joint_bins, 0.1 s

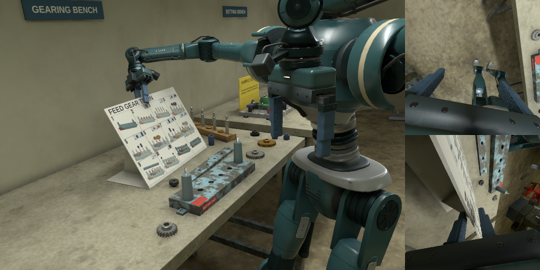R joints 110 80 -115 59 -46 98 -51, 407 -529 246, 7 64 -77, -54 67 51, 25. L joints -14 129 27 129 -55 73 -133, 324 261 307, 0 0 -100, 0 -100 0, 110. Torso joints 484. Base. Camera 672 689 492, -36 -88 -30, -92 40 -6

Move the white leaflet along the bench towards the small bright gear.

128 128 128 128 128 128 128 58 128 128 128 128 128 128 128 255 128 128 128 128
